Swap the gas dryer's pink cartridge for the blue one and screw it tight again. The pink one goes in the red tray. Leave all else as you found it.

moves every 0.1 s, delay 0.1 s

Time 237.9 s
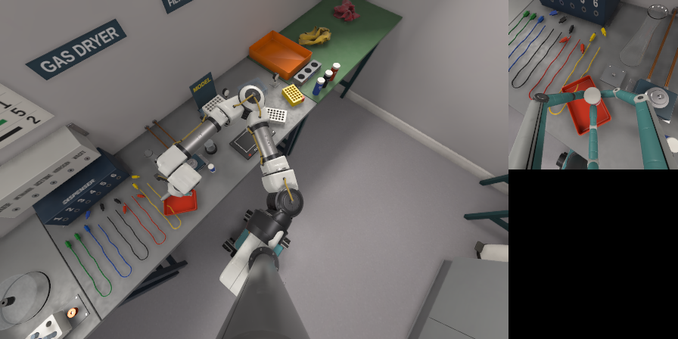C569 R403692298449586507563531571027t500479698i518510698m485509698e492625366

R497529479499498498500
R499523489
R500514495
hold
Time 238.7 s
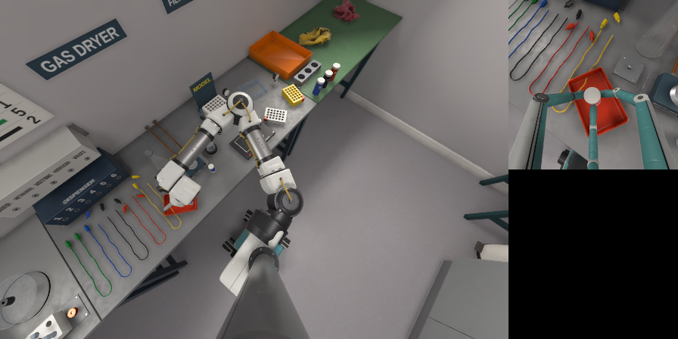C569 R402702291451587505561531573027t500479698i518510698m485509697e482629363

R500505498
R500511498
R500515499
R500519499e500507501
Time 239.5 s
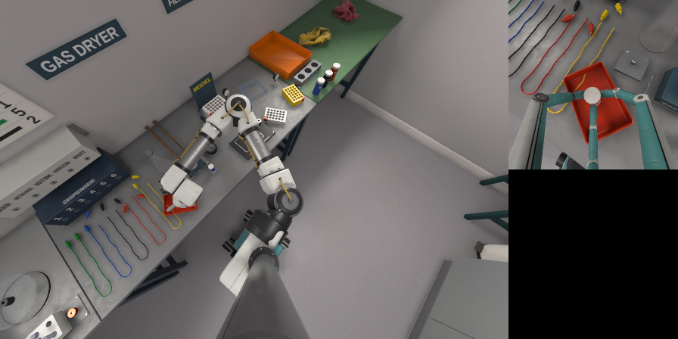C569 R402710291451587505562531573027t500479698i518510698m485509697e481633363

hold
R501503498
R500501499501500500500
hold
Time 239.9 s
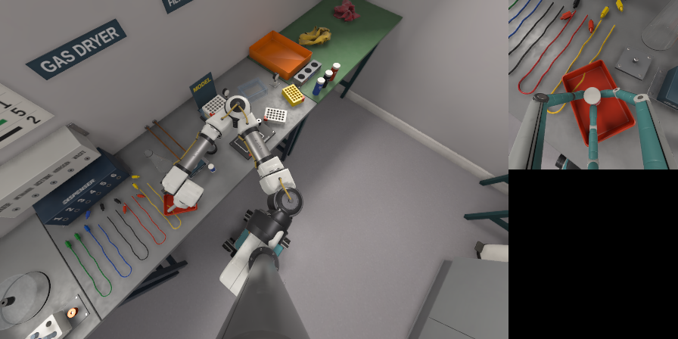C569 R402711291450587505561531573027t500479698i518510698m485509698e480634363

R500500499t501510498i488489495m505497499
Rt501511497i486487494m507495498
Rt501513496i484486493m509494497
Rt501510497i487489495m508495497
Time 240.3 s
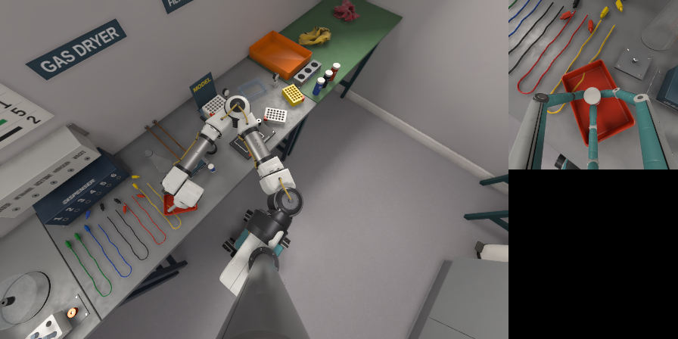C569 R402711291450587505561531573026t500479698i518509698m485508698e480634363

Rt500503499i496496498m502499499
R500499499t500499500i501500500m499501500
Rt500499500i501501500m498501500
R500498498t500498500i501501500m498501500
R501495498t500498500i502501500m498502500
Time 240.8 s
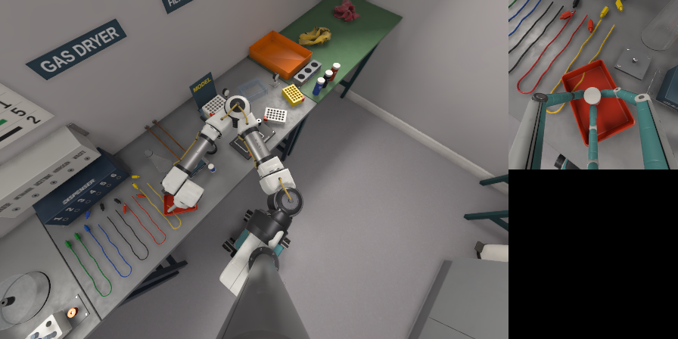C569 R402711291450587506561530573030t500477698i519511698m483509698e480634363

R502490498t500494500i505503500m493504500
R504481498t500488501i510506501m488507501
R507472499t500488501i512507501m487508501
R511465504500500498500t500492501
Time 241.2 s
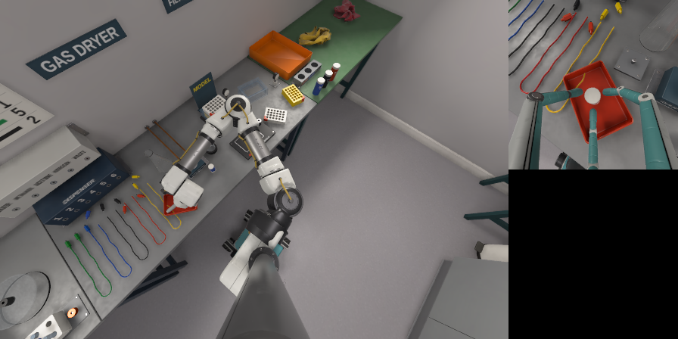C569 R403708291451587505561530573051t500467699i527515699m474515698e481633363

R516463511500500496500m495503501
R522466522499500492500
R527472533499500489500e545491515
R531479544498500485500
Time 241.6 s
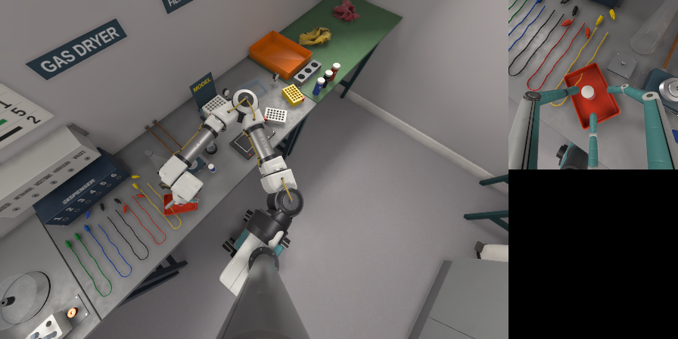C569 R409698297456590505563527573064t500462700i533519699m467519699e490628366

R534485551498500483500t500503500i498499500m502499500
R537490555498500481500t500505500i496498500m504497500
R538492558498500481500t500505500i496498500m504497500
R538493558498500480500
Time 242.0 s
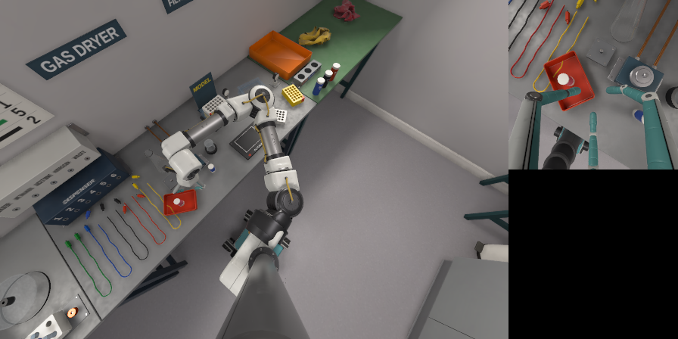C569 R421694312472596503567517572056t500466700i530517699m470517700e505629371

R538494557498500481500t500508498i490495498m510495498
R535499553499500482500t500501500i499499500m501500500e534507506
R531504547499500484500t500498501
R525509537499500487500t500496501i504502501m496502501
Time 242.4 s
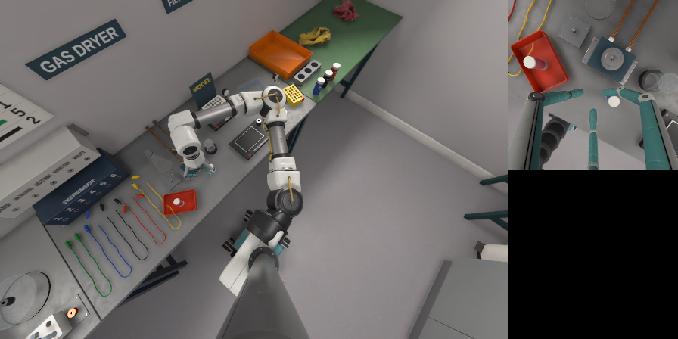C569 R431694327489599501569507572047t500470699i526515699m474515699e513631372

R518513527500500490500
R511515516500500493500
R506514508
R502509502
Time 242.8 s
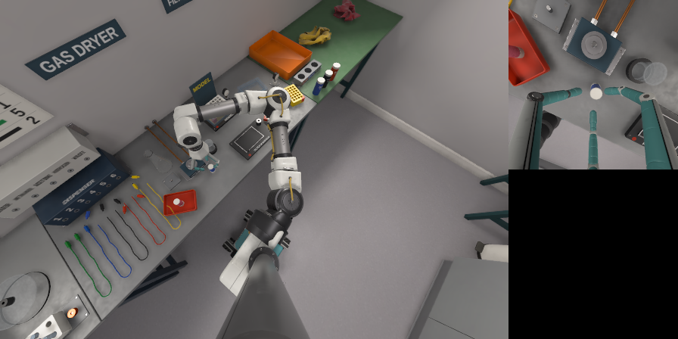C569 R438698336499600500570501572052t500467700i528516699m472516699e518633373

R501505500
hold
hold
hold
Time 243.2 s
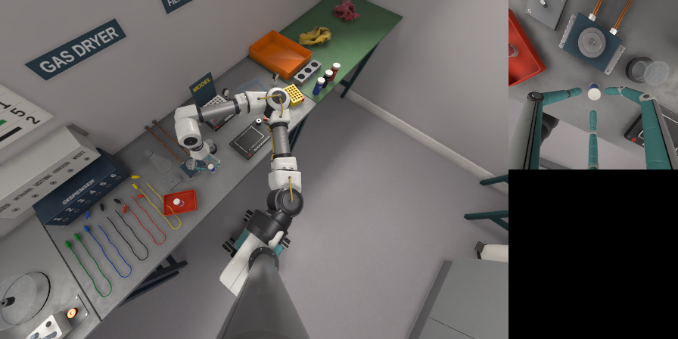C569 R438700336500600500570500572052t500467700i528516699m472516700e518634373

hold
R500503498t500505500i496498500m504498500
R500508499
R500516499t500505500i496498500m504498500
R500523500t500503499i496498499m504497499
R501528499t500508498i491495498m510494498
